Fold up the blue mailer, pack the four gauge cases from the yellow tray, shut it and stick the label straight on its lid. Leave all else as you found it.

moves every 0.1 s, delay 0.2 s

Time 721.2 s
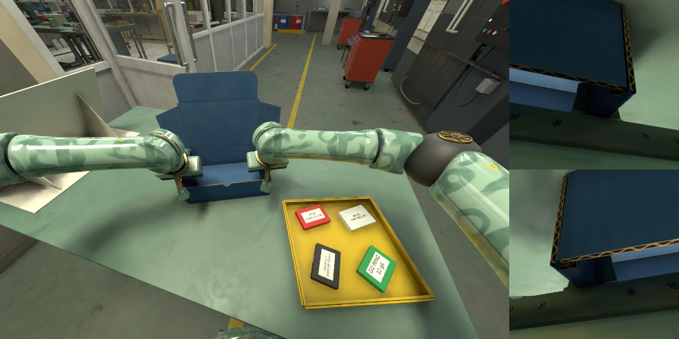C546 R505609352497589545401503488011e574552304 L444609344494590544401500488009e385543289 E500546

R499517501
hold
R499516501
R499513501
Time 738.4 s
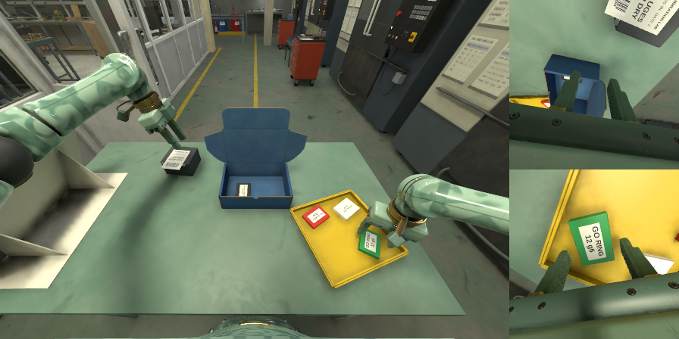C546 R586632302500600500413500550071e631553251 L435590365531595500502500600039e394547298 E500546

R500509500
hold
hold
R500499499500500500494
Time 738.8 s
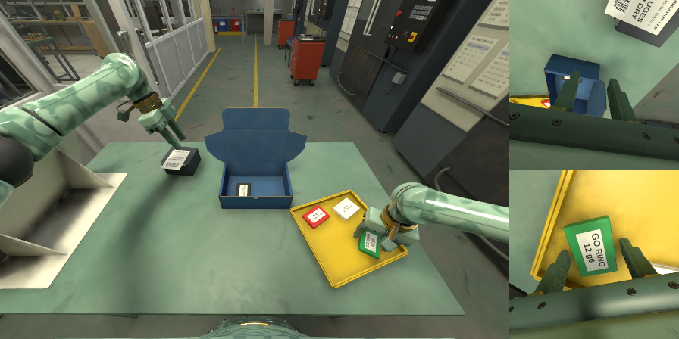C546 R586637302500600500413500550071e630555252 L435590365531595500502500600039e394547298 E500546

hold
R500499500500500500494
hold
R500500500500500500494
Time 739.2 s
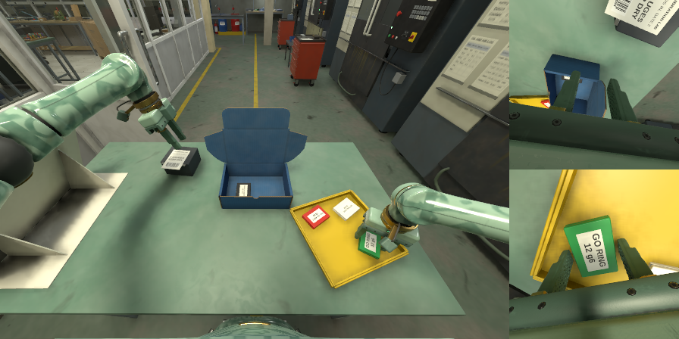C546 R586637302500600500413500550059e630555252 L435590365531595500502500600039e394547298 E500546

hold
R500500499500500500494
hold
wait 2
R500478500500498500500
